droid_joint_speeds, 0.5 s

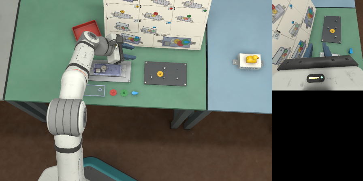R joints -26 42 88 -58 55 -63, 701 139 87, 44 -56 -70, -79 -61 -1, 34. Torso joints 412. Camera 281 -100 1291, 23 12 -97, 48 -88 1

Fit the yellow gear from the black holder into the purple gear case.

[0.31, 0.02, 0.14, -0.07, -0.08, 0.16, 0.69, 0.000]
